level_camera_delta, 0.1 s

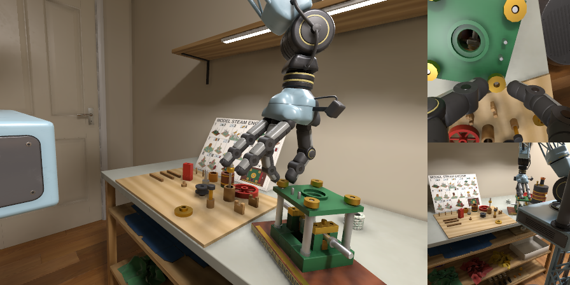R 156 122 435, -8 100 -4, -91 -9 -41, 22, tips 0 -25 176, 30 126 155, 0 21 177, -30 126 156. Camera 1096, 1 15 99, 100 -5 0

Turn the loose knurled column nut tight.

R500500500500456500506t500496499i500500500m500504500r500499500
